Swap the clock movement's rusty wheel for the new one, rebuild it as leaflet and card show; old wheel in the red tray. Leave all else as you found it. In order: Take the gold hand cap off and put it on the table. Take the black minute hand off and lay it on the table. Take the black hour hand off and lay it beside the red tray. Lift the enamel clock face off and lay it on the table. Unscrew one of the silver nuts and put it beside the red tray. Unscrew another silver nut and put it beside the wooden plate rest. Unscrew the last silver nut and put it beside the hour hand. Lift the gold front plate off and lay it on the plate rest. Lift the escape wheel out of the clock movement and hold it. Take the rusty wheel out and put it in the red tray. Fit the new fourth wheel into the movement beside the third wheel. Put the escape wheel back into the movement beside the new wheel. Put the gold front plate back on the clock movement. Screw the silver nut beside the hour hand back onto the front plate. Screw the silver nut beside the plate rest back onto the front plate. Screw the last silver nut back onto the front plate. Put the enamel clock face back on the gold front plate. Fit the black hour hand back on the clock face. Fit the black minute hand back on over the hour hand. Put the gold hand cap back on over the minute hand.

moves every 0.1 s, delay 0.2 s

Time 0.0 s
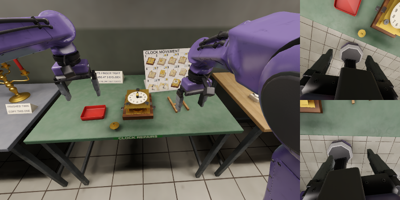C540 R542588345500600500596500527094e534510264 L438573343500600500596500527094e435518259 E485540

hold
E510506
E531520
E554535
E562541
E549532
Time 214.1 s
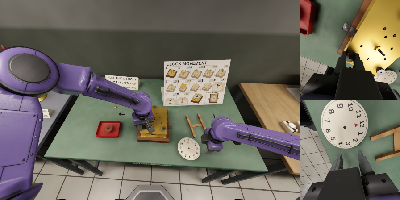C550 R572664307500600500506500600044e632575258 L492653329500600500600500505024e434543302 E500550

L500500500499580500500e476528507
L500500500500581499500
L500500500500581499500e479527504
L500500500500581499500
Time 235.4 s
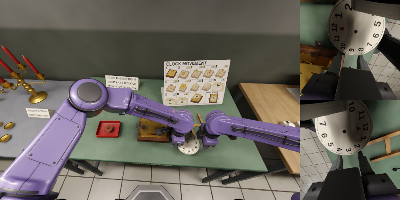C550 R564656312501600500506500600044e628572267 L530656314499600500495500400044e456562307 E500550

R462469526 L467468525
R458475528 L463475527
R456480530 L461480529
R454483531 L459484530
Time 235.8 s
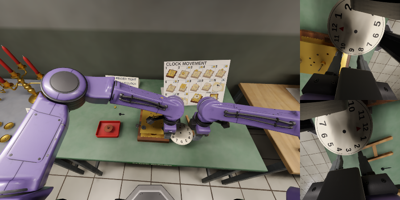C550 R554646320501600500506500600044e621566279 L519645322499600500495500400044e444556307 E500550

R454485532 L459486531
R453487532e461493535 L458487530e464499497
R454488532e460496532 L458489530e464501496
R455491531e460499529 L459491530e467503496
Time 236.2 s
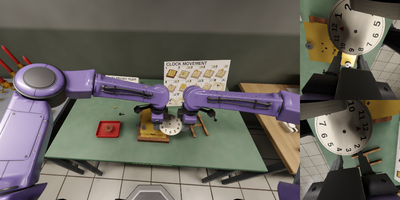C550 R540641330501600499506501600044e610562291 L505641332499600500495500400044e433553306 E500550

R457493529e461500525 L462495528e472504496
R465503523 L470504522
R475512516 L480512515
R485517509 L490517508
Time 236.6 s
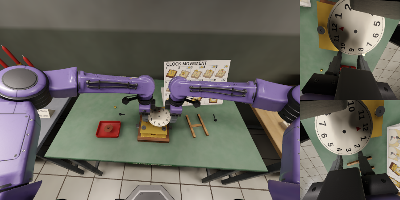C550 R527639339501600499506501600044e597562299 L493639341500600500495500400044e423555305 E500550

R492517504 L497516503
R496511502 L501511501
L502506499
hold
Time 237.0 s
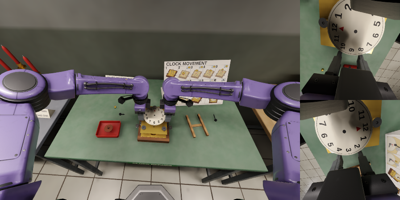C550 R524644341501600499506501600044e593564302 L489644343499600500495500400044e422557305 E500550

hold
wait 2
R498502499 L503502498
R498505499 L503506498
R498509499 L502509498
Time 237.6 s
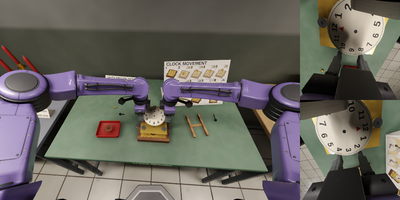C550 R524645341501600500506500600044e593565302 L489645343499600500495500400044e422558305 E500550

R498511499 L502511498
R498513500 L502513499
R498515500 L502516499
R498516500e499511502 L502516499e500512502
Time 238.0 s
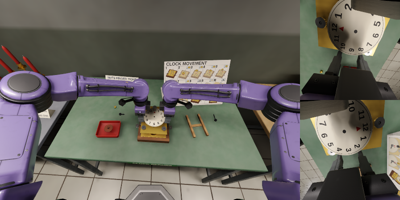C550 R524648341501600500506500600044e593566302 L489648343499600500495500400044e423559306 E500550

R498514500e500511501 L502514499
R499509500 L501509499
R501505500 L500505499
R503501499 L497502499
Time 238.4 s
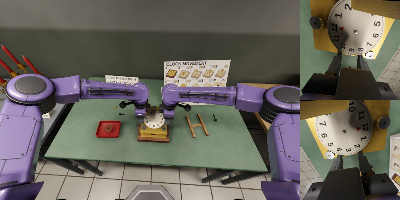C550 R524653341501600500506500600044e592569303 L489653343499600500495500400044e423562306 E500550

R505500499 L495500499
R505500499 L495500500
hold
hold
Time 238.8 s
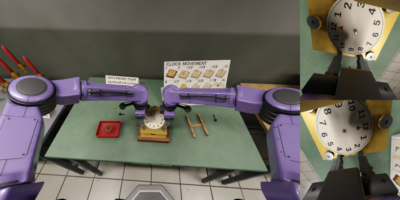C550 R525654341500600500506500600044e594570302 L488654343500600500495500400044e422563306 E500550

hold
hold
R500492500500501500490 L499492500500500500490
R501484501500502500500 L499484501
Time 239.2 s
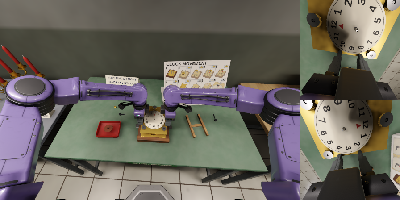C550 R526654341500600500506500600044e594569302 L488654343500600500495500400044e422563306 E500550

R506478501500507500500 L495478503
R514479502500513500500 L488479506
R530489504500521500500e520492488 L475489514
R545501507500527500500e528498483 L462503522500499500500
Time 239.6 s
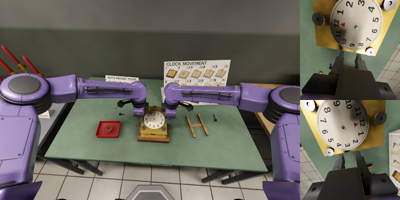C550 R527648341500600500512500599034e596566301 L487648344500600500495500400034e420559305 E500550

R559511509500533500500e533503479 L452518529
R566516510500536500500e536505475 L447527532
R569518511500538500500e533505475 L444532533500499500500
R571518511500539500500e530506475 L444532533
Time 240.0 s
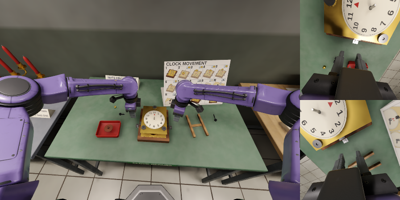C550 R544649344500600500544500590034e605565295 L473651352500600500496500400034e413563303 E500550

R571518511500539500500e527508476 L449531529
R571518510500539500500e524508477 L456528525
R571518510499538500500e520509480 L468523519
R572519510500538499500e516508483 L479518513
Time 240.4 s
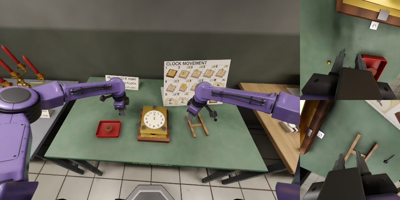C550 R566655348499600500578500562034e615568287 L456661362500600499496499400034e409570302 E500550

R571519510500538499500e513507485 L489510507
R570518510500538499500e510507488 L495505503
R564516510500535500500e507509492
R557514508500530500500e505508494 L499500500
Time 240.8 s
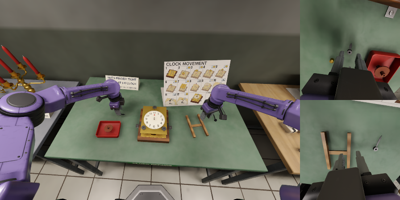C550 R589662351500600500597500524034e620571282 L451666365500600500496500400034e408574302 E500550

R543511506500522500500e503507496 L500500500500499500500
R530507504501515499500
R516503502
R507501501
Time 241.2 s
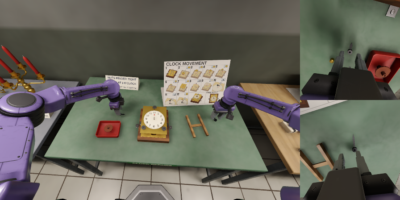C550 R605665353499600500600501496034e621573280 L451666365500600500497500400034e408574302 E500550

R502500500500501500500
hold
hold
hold
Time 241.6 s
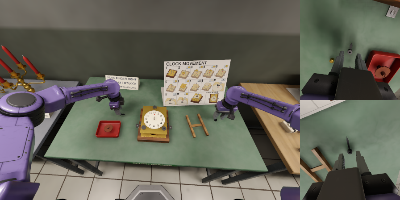C550 R607666354500600500600500493034e621573280 L451666365500600500497500400034e409574302 E500550

R500504500 L500504500
R499509500 L499508500
R499515500 L499515500
R500519501 L500519500
R500518500 L500518499
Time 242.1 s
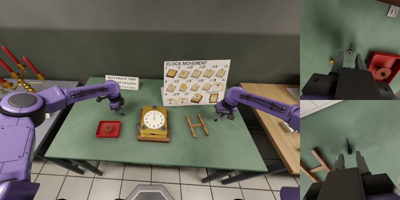C550 R607668354500600500600500493034e620574281 L451668365500600500497500400034e409575303 E500550

R500514500 L500514499
L500508500
hold
hold
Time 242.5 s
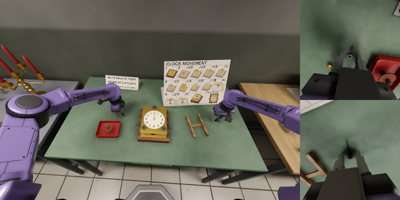C550 R607673354500600500600500493034e619575282 L451673365500600500497500400034e410578303 E500550

hold
hold
L500500500500501500466
hold
hold
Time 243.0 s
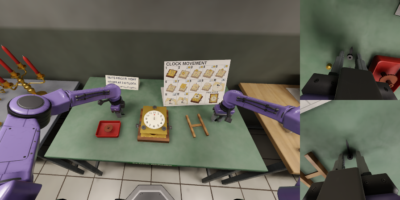C550 R607673354500600500600500493034e619576282 L451673365500600500497500400033e411578303 E500550

hold
L500495500
L500488500
L505478497e494490498
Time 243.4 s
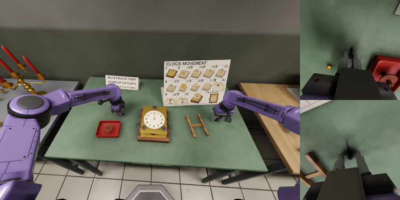C550 R607673354500600500600500493034e619576282 L451673365500600500496500400015e411578303 E500550

L515470493
L529464488
L543462482
L553461478e515475505
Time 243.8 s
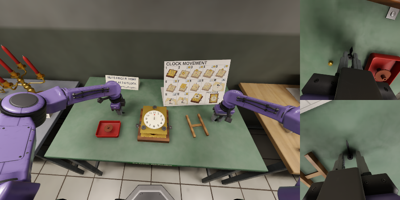C550 R607673354500600500600500493034e619575282 L455665363500600500496500400015e409573303 E500550

L558461476e519474505
L560462475e525477507
L561465474e528477506
L562469474500501500500e532480506
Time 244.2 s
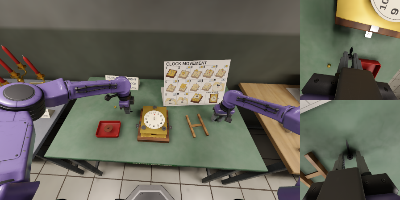C550 R607673354500600500600500493034e619576283 L472652356500600500496500400015e415565304 E500550

L564472473e537482506
R500500500 L563479474e540487506
L558487476e539492505
L547496480e533498504
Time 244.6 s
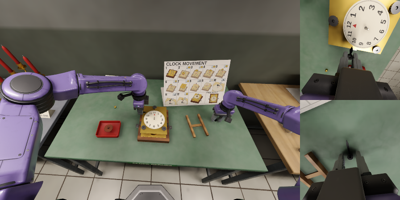C550 R607673354500600500600500493034e619576283 L493643348500600500495500400015e426559306 E500550

L534501486
L521504491
hold
hold
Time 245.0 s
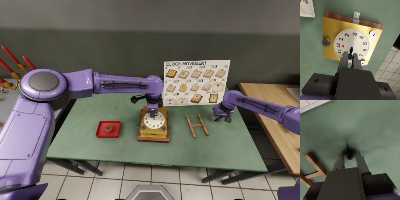C550 R606674354500600500600500493034e619576283 L506642343500600500495500400015e435558307 E500550

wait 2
L500503500500501500500
L500506500
L499508500
L499510500
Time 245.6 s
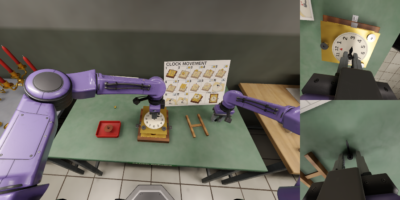C550 R607673354500600500600500493034e619576283 L507643342500600500495500400015e436559308 E500550

L500513500
L500517500
L500516499
L500513499
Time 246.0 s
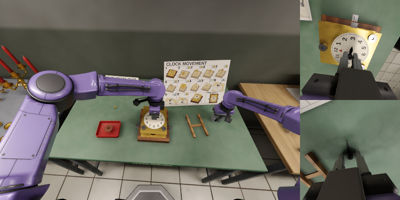C550 R607673354500600500600500493034e619576283 L507647342500600500494500400015e437561308 E500550

L500508500
hold
hold
hold
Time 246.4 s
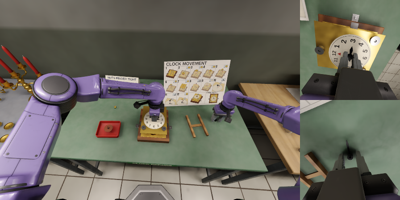C550 R607673354500600500600500493034e619576283 L507651342500600500494500400015e438562308 E500550

R500500500500499500466 L500500500500500500519
hold
hold
hold
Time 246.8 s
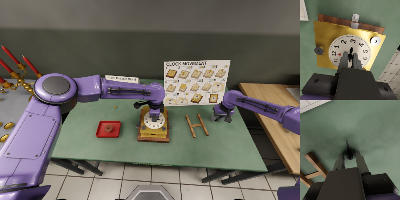C550 R607673354500600500600500493015e619576283 L507651342500600500494500400034e438562308 E500550

R500499499 L499499500
R500493499 L499492500
R499485500 L499483500e497493499
R497476500 L498472500500498500500e494486497
R492470499 L495468502500495500500e492483496
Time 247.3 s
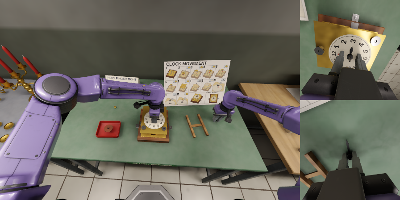C550 R607673354500600500600500494015e619575282 L507650342500600500494500400034e437561308 E500550

R477471497 L485475508500489500500e487486496
R461474495 L472488515500484500500e482492497
R446479494e495489505 L457503524499478500500e475499497
R437480494e492489510 L446513530499474500500e472504497
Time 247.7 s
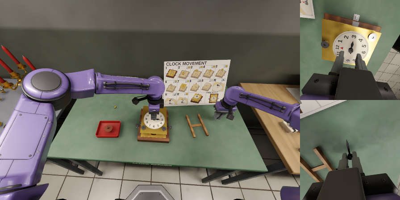C550 R602664354500600500600500493015e620571281 L504641344500600500502500400034e433557307 E500550

R432481493e488489514 L440519533500472500500e471508497
R431481492e484487517 L438521534500471500500e473510497
R430482491e480487520 L438523534500471500500e475512497
R430482491e477486522 L438524534500470500500e480514498
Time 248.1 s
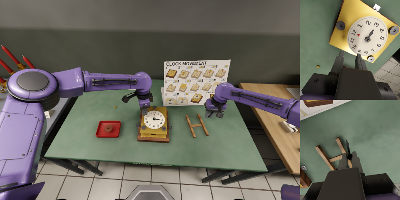C550 R583657351500600500600500494015e617567284 L488645353500600500529500404034e424559306 E500550

R430482491e474486523 L438525534500470501500e483517498
R430481492e470486524 L438526534501471501500
R430481492e467486524 L438526534501471501500
R430481492e463486524 L439525533501471500500
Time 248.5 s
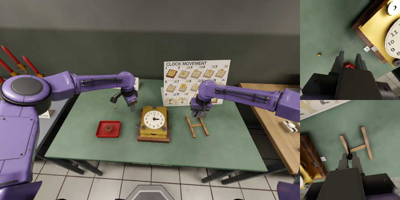C550 R560651349500600500600500493015e609562291 L468653364500600499559499419034e418564305 E500550

R430481491e460486523 L444523530500474500500
R430482491e457487522 L451520527501477500500
R430484491e454490521 L463516520501483500500
R432488492e453493519 L475511514501489501500
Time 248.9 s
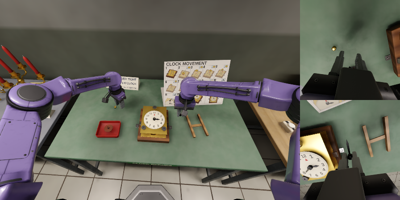C550 R538645346500600500600500493015e597558299 L449661374500600499581499442034e416572306 E500550

R437493492e454495516 L487506508
R445498493e457500514 L494502503
R458502494e467502510 L498500501500499500500
R472504496e477505507
